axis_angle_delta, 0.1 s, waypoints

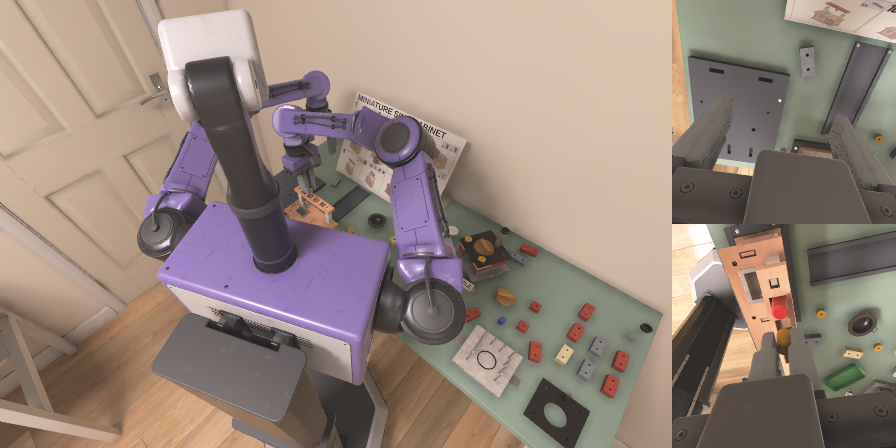R 432 130 188, -6 -13 -99, 91 -42 0, 14. L 653 176 165, 1 0 -100, -42 -91 0, 94. Base. Camera -181 -202 865, 58 24 -78, 33 -94 -5

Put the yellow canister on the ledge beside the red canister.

right position: 0.0 0.0 -0.7; rotation: 0.90 -0.38 0.21 0.3; gripper: 0.0
left position: 0.0 -0.1 0.1; rotation: 0.32 0.89 0.31 0.3
base: 0.0 0.0 0.0
